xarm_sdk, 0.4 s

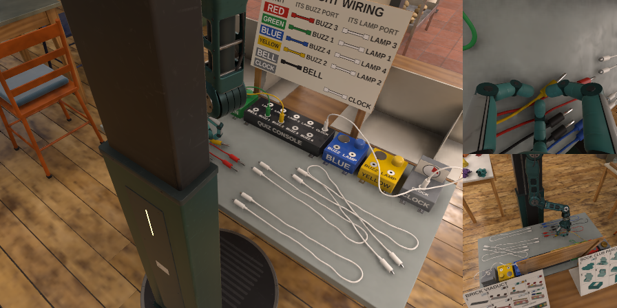R 223 150 6, 16 -49 -86, -70 -67 26, 20, tips 0 -20 136, 17 10 137, -14 8 135. Base. Camera -417 -411 781, 57 43 -70, 60 -80 1
arm.set_servo_cartesian([222.7, 150.0, 5.9, 163.4, -26.6, -38.5])
arm.set_gripper_position(117)
arm.move_thumb(0.0, -19.5, 136.4)
arm.move_index(16.7, 9.6, 136.6)
arm.move_middle(-14.3, 8.3, 135.1)
base.move(0.0, 0.0, 0.0)

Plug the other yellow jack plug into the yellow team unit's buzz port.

arm.set_servo_cartesian([219.1, 144.1, 5.2, 163.3, -26.8, -38.4])
arm.set_gripper_position(152)
arm.move_thumb(0.0, -20.1, 136.4)
arm.move_index(16.9, 9.8, 136.7)
arm.move_middle(-22.6, 12.4, 140.2)
base.move(0.1, 0.0, 0.0)
